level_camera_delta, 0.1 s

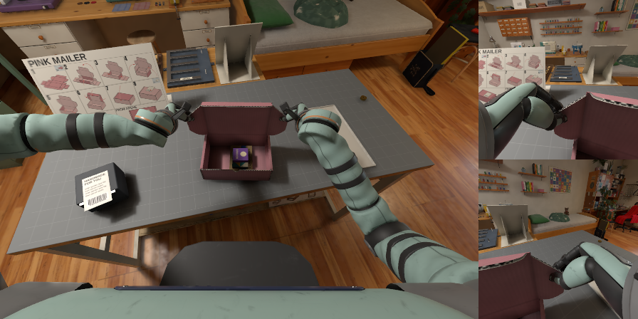R 137 437 442, -52 74 44, 63 -2 78, 0, tips 12 35 103, 17 44 106, 4 45 105. L -152 437 443, 52 74 43, 62 2 -79, 0, tips 11 -34 103, 17 -43 105, 2 -44 105. Base. Head 0 55. Camera 626, 0 84 54, 100 0 0

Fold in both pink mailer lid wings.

R479502490501521501500t504523489i498481491m500491495 L523502490501479499500t504477488i499517492m502511494 B500500500
